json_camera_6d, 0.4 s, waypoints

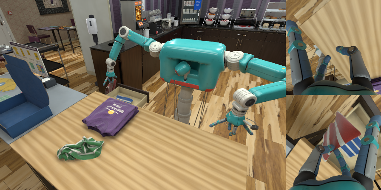R -325 -132 1509, -14 77 62, 84 42 -33, 1, tips 0 -5 122, 95 0 109, 0 9 123, -96 0 108. L 459 191 793, 2 83 56, -30 54 -79, 24, tips 0 19 123, 95 0 110, 0 -19 123, -96 0 108. Base. Camera 1590, -2 -83 -55
{"right": {"position": [-0.325, -0.132, 1.509], "rotation": [0.517, -0.474, 0.713, 0.844, 0.421, -0.332], "gripper": 0.001, "thumb": [0.000, -0.005, 0.122], "index": [0.095, 0.000, 0.109], "middle": [0.000, 0.009, 0.123], "ring": [-0.096, 0.000, 0.108]}, "left": {"position": [0.459, 0.191, 0.793], "rotation": [0.954, 0.147, -0.263, -0.300, 0.536, -0.789], "gripper": 0.024, "thumb": [0.000, 0.019, 0.123], "index": [0.095, 0.000, 0.110], "middle": [0.000, -0.019, 0.123], "ring": [-0.096, 0.000, 0.108]}, "base": [0.000, 0.000, 0.000]}

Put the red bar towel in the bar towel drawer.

{"right": {"position": [-0.217, -0.021, 1.511], "rotation": [0.519, -0.468, 0.715, 0.782, 0.598, -0.176], "gripper": 0.000, "thumb": [0.000, -0.001, 0.120], "index": [0.096, 0.000, 0.108], "middle": [0.000, 0.001, 0.119], "ring": [-0.096, 0.000, 0.108]}, "left": {"position": [0.459, 0.191, 0.793], "rotation": [0.954, 0.147, -0.263, -0.300, 0.537, -0.789], "gripper": 0.026, "thumb": [0.000, 0.019, 0.123], "index": [0.097, 0.000, 0.108], "middle": [0.000, -0.019, 0.123], "ring": [-0.096, 0.000, 0.108]}, "base": [0.000, 0.000, -0.001]}
